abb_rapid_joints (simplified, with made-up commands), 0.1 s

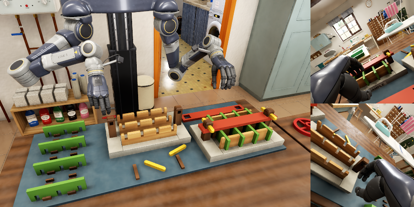R joints 54 65 -89 130 35 -92 67, 410 -145 118, 2 1 -100, 100 0 2, 21, tips 15 29 124, 24 65 125, 6 65 125, -10 41 66, -22 39 60. L joints 96 21 -52 123 57 -77 -17, 432 346 164, 45 -17 -88, -89 0 -45, 55, tips 15 -12 124, 21 -82 125, 4 -82 125, -12 -82 122, -28 -84 109. Torso joints 578. Base. Camera 1119 -144 596, -80 23 -55, 28 96 1
T_ROB_R: MoveAbsJ [53.8,65.4,-88.8,129.7,35.1,-92.2,67.2], v10, fine, tool0;
T_ROB_R: g_MoveTo 21.5;
T_ROB_R: Set_thumb [15.4,28.5,124.2];
T_ROB_R: Set_index [24.0,64.8,125.0];
T_ROB_R: Set_middle [6.2,65.1,125.4];
T_ROB_R: Set_ring [-9.8,40.5,65.7];
T_ROB_R: Set_little [-21.5,38.7,59.6];
T_ROB_L: MoveAbsJ [95.5,20.6,-52.3,123.1,56.8,-77.1,-17.2], v10, fine, tool0;
T_ROB_L: g_MoveTo 54.8;
T_ROB_L: Set_thumb [15.1,-12.1,124.2];
T_ROB_L: Set_index [20.9,-81.8,125.3];
T_ROB_L: Set_middle [4.1,-81.9,124.9];
T_ROB_L: Set_ring [-12.3,-82.5,121.6];
T_ROB_L: Set_little [-27.6,-84.4,109.3];
Set_torso [577.8];
Set_base [0.0,0.0,0.0];

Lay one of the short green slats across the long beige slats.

T_ROB_R: MoveAbsJ [58.1,69.5,-91.9,131.0,34.7,-94.8,62.6], v300, fine, tool0;
T_ROB_R: Set_thumb [15.5,28.4,124.3];
T_ROB_R: Set_index [24.0,64.9,125.0];
T_ROB_R: Set_middle [6.1,64.9,124.7];
T_ROB_R: Set_ring [-9.8,40.6,65.7];
T_ROB_R: Set_little [-20.6,38.8,59.6];
T_ROB_L: g_MoveTo 55.1;
T_ROB_L: Set_thumb [15.2,-11.8,124.2];
T_ROB_L: Set_middle [4.1,-81.9,124.8];
T_ROB_L: Set_ring [-12.4,-82.8,121.6];
T_ROB_L: Set_little [-27.2,-84.8,109.2];
